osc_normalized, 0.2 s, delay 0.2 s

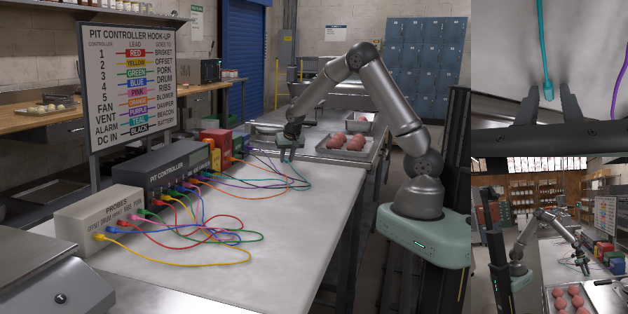R 219 -536 16, -10 -41 -91, 97 -23 0, 27. Camera 1083 930 478, -38 -89 -26, -92 39 1

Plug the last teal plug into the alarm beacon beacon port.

[0.014, 0.004, 0.034, 0.001, 0.001, 0.035, 1.00]
